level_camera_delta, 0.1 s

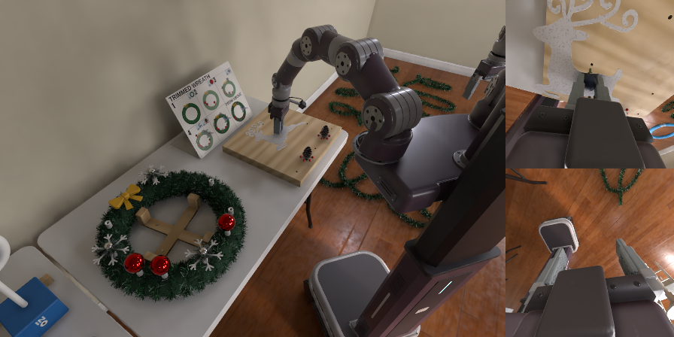R 862 587 1021, 0 100 0, 96 0 28, 94. L 113 769 1034, 0 100 -1, 41 1 91, 22. Base. Camera 1652, 0 70 72, 100 0 0

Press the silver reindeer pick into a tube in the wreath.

R500500500500500500500 L475487478500500500478 B500500500
